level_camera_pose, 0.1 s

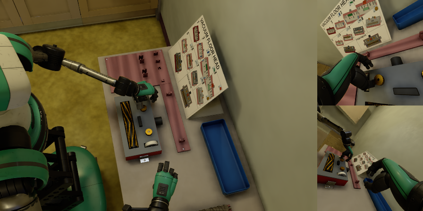R 81 1217 376, 15 77 62, 16 -64 75, 23, tips 15 28 125, 24 66 126, 6 66 125, -10 41 66, -21 39 60. L 22 1346 737, 4 100 -3, -84 1 -54, 40, tips 10 -18 124, 23 -73 126, 7 -73 125, -10 -40 66, -21 -39 59. Base. Camera 2171, 5 88 47, 100 -5 0
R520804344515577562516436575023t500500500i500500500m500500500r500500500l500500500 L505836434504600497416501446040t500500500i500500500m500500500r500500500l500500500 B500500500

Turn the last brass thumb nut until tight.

R520804344515577563516436575023 L509836433504600497416502445031t507491499
